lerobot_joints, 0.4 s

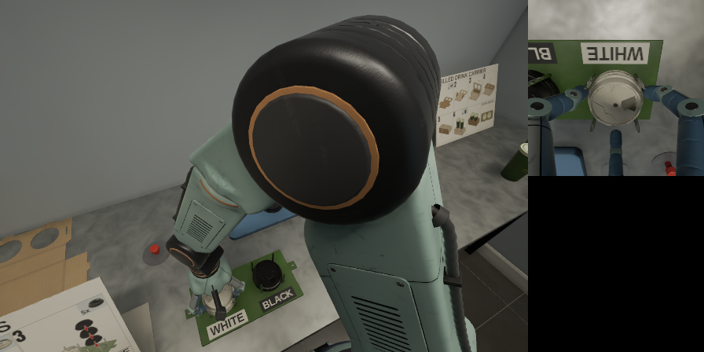R joints -33 17 131 -9 27 -19, 288 195 60, -1 0 -100, 51 86 -1, 80, tips 0 -48 146, 41 24 146, -42 24 147. Torso joints 282. Base. Camera 46 176 684, 64 -30 -71, -42 -91 0
{"j1.pos": -32.5, "j2.pos": 17.2, "j3.pos": 130.5, "j4.pos": -8.8, "j5.pos": 26.7, "j6.pos": -19.4, "grip.pos": 56, "thumb_x.pos": 0.0, "thumb_y.pos": -47.9, "thumb_z.pos": 146.3, "index_x.pos": 41.4, "index_y.pos": 24.4, "index_z.pos": 146.2, "middle_x.pos": -42.0, "middle_y.pos": 24.2, "middle_z.pos": 146.7, "t1.pos": 281.7, "forward.pos": 0.0, "left.pos": 0.0, "turn_left.pos": 0.0}

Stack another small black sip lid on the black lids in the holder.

{"j1.pos": -28.3, "j2.pos": 10.3, "j3.pos": 127.8, "j4.pos": -6.0, "j5.pos": 35.7, "j6.pos": -26.1, "grip.pos": 57, "thumb_x.pos": 0.0, "thumb_y.pos": -47.7, "thumb_z.pos": 146.3, "index_x.pos": 42.5, "index_y.pos": 24.8, "index_z.pos": 146.3, "middle_x.pos": -42.8, "middle_y.pos": 24.4, "middle_z.pos": 146.7, "t1.pos": 281.8, "forward.pos": 0.1, "left.pos": 0.0, "turn_left.pos": 0.0}
